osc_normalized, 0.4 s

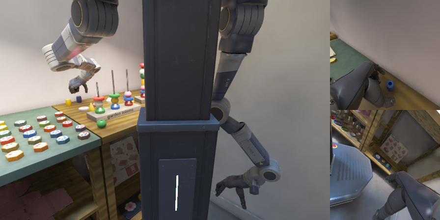R 103 -289 546, 0 0 -100, 65 76 0, 96, tips 15 -12 123, 21 106 124, 4 106 125, -13 107 122, -28 104 102. L 649 530 917, 51 12 -85, 22 -98 0, 47, tips 16 -4 124, 15 -89 125, 6 -43 75, -10 -40 66, -21 -39 60. Base. Camera -475 50 1172, 94 -7 -32, -7 -100 1

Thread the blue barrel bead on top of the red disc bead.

[0.000, 0.000, 0.000, 0.000, 0.000, 0.000, -1.00, 0.000, 0.000, 0.000, 0.000, 0.000, 0.000, 0.000, 0.000, 0.000, 0.000, 0.000, 0.000, 0.000, 0.000, 0.000, 0.048, 0.061, -0.066, 0.001, -0.011, 0.096, 0.03, 0.000, 0.000, 0.000, 0.000, 0.000, 0.000, 0.000, 0.000, 0.000, 0.000, 0.000, 0.000, 0.000, 0.000, 0.000, 0.000, 0.000, 0.000]
